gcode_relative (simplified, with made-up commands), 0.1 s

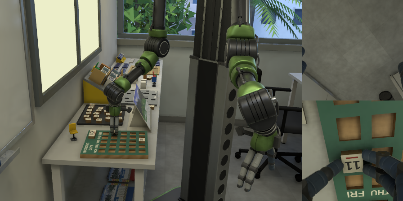R 336 -245 40, 2 0 -100, 64 77 1, 25, tips 0 -22 145, 12 21 146, -12 21 147. L 442 594 234, 0 0 -100, -100 0 0, 126, tips 0 75 145, 12 -74 147, -12 -74 147. Base. Camera 1198 956 720, -64 -69 -33, -74 67 3

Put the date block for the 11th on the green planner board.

T1 G91 G1 X0.0 Y0.0 Z0.0 A0.0 B0.0 C0.0 S27.2
T1 M100 (thumb) 0.0 -3.3 0.6
T1 M100 (index) 0.0 4.6 0.5
T1 M100 (middle) 0.0 4.6 0.5
